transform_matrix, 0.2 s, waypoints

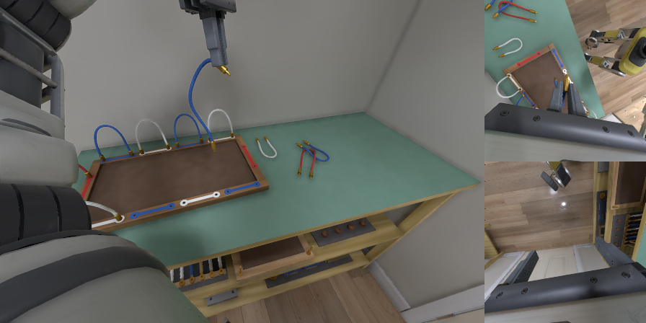R 300 -292 1054, 0 0 -100, 57 83 0, 110. L 403 313 1215, -9 -21 -97, -97 -22 13, 11. Base. Head 35 41. Camera 109 49 1298, 61 44 -66, 58 -81 0
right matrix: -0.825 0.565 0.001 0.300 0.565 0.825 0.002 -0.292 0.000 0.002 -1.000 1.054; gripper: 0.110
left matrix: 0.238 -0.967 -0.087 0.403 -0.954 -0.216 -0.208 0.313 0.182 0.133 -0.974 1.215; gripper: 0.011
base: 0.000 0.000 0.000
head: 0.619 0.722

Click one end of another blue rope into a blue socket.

right matrix: -0.826 0.563 0.001 0.299 0.563 0.826 0.004 -0.292 0.001 0.004 -1.000 1.055
left matrix: 0.232 -0.969 -0.085 0.403 -0.955 -0.210 -0.211 0.313 0.186 0.130 -0.974 1.215; gripper: 0.000
base: 0.000 0.000 -0.078
head: 0.611 0.721
